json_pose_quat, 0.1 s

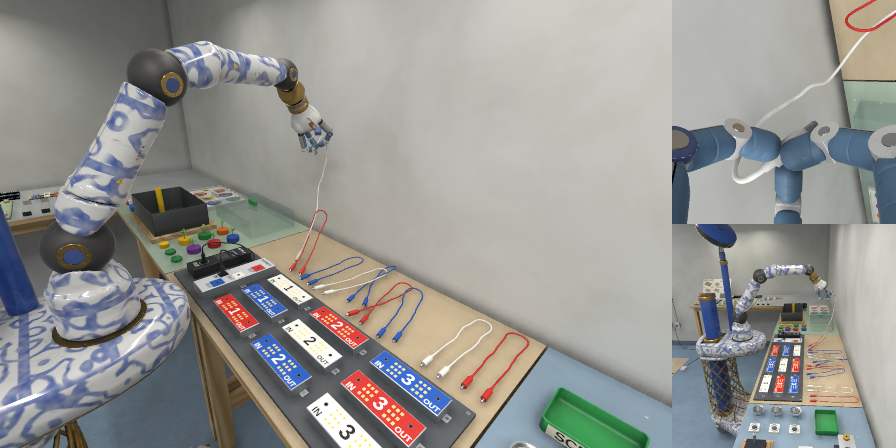R 700 91 380, 58 17 -80, -60 75 -28, 6, tips 0 -11 132, 7 3 126, -11 10 133. Base. Camera 53 -718 538, 62 69 -37, 75 -66 1
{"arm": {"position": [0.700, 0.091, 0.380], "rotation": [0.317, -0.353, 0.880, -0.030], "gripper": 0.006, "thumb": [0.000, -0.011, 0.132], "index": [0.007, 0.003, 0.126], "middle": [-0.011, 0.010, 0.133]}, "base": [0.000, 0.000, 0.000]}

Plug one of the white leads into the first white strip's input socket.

{"arm": {"position": [0.697, 0.098, 0.424], "rotation": [0.321, -0.354, 0.878, -0.034], "gripper": 0.000, "thumb": [0.000, -0.006, 0.129], "index": [0.005, 0.003, 0.127], "middle": [-0.006, 0.005, 0.130]}}
